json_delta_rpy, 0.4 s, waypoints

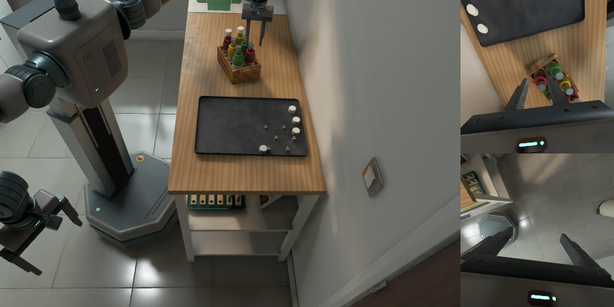R 415 -550 1151, 0 0 -100, 0 -100 0, 128. L 462 571 1079, -1 0 -100, -93 -36 1, 49. Base. Camera 903 -629 1941, -24 54 -80, 89 45 4

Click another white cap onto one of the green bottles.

{"right": {"position": {"x": 0.1, "y": -0.1, "z": -0.6}}, "left": {"position": {"x": 104.4, "y": -42.9, "z": -59.2}, "rotation": {"roll": 0.2, "pitch": -0.4, "yaw": -27.6}}}
